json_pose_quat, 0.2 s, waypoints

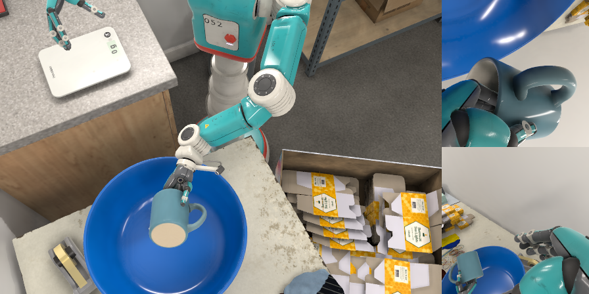R 369 -148 1263, 27 80 -54, 93 -36 -8, 63, tips 10 -8 81, 14 69 82, 3 70 83, -8 70 80, -19 69 68. L 535 67 996, 75 32 58, -66 31 68, 0, tips 11 -23 81, 14 -32 82, 3 -30 81, -8 -31 80, -18 -38 71. Camera 730 217 1796, -40 -13 -91, -33 94 1
{"right": {"position": [0.369, -0.148, 1.263], "rotation": [0.300, -0.735, -0.478, -0.377], "gripper": 0.063, "thumb": [0.010, -0.008, 0.081], "index": [0.014, 0.069, 0.082], "middle": [0.003, 0.070, 0.083], "ring": [-0.008, 0.070, 0.080], "little": [-0.019, 0.069, 0.068]}, "left": {"position": [0.535, 0.067, 0.996], "rotation": [0.682, 0.133, 0.436, 0.572], "gripper": 0.000, "thumb": [0.011, -0.023, 0.081], "index": [0.014, -0.032, 0.082], "middle": [0.003, -0.030, 0.081], "ring": [-0.008, -0.031, 0.080], "little": [-0.018, -0.038, 0.071]}}

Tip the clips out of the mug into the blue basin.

{"right": {"rotation": [0.299, -0.734, -0.478, -0.377]}, "left": {"position": [0.537, 0.070, 0.999], "rotation": [0.683, 0.131, 0.437, 0.571], "thumb": [0.012, -0.057, 0.056], "index": [0.011, -0.013, 0.070], "middle": [0.003, -0.023, 0.076], "ring": [-0.006, -0.021, 0.075]}}
